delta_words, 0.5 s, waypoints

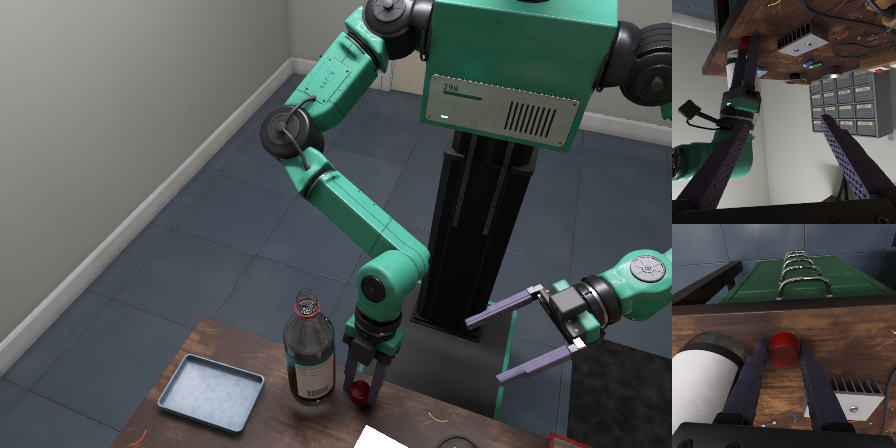R 38 771 404, -14 97 -22, 86 0 -51, 33. L 211 613 382, -91 34 -26, 27 1 -96, 80. Camera 1540, 0 70 72, 100 0 0

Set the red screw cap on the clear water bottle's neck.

R up 49 close 10 L right 0
